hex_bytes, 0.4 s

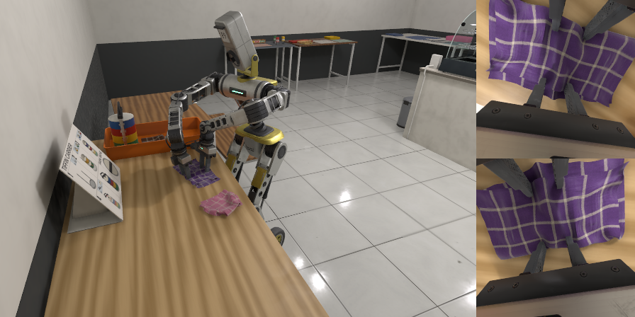R -250 745 1224, 12 99 9, 62 0 -79, 40. L -168 745 1284, -12 99 -10, -62 0 78, 37. Base. Camera 760, 0 48 88, 100 0 0

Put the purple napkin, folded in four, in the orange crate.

80B7FB802800800800A938007FF8007EF8067FEA89800800800
